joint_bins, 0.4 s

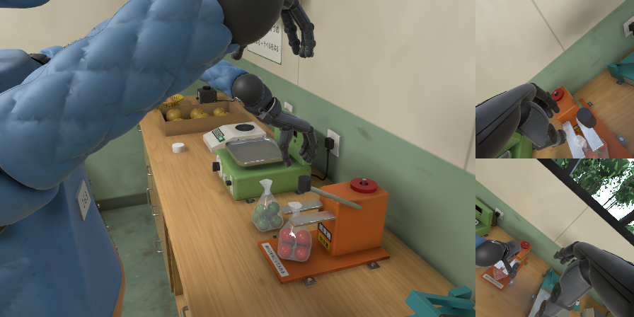R joints 121 7 -79 85 -98 99 -103, 462 35 604, 0 0 -100, 100 0 0, 96, tips 17 -13 122, 29 106 123, 6 107 125, -18 107 121. L joints 101 38 -111 98 52 -57 78, 601 180 314, 11 0 -99, -99 0 -11, 34, tips 17 -20 124, 26 -71 125, 6 -70 125, -15 -70 121. Torso joints 543. Camera 198 -625 710, 27 87 -41, 95 -30 -2

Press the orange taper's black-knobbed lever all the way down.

128 128 128 128 128 128 128 255 128 128 128 128 128 128 128 128 128 128 128 128 126 107 136 122 136 114 134 48 128 124 128 127 134 128 128 134 128 128 133 128 128
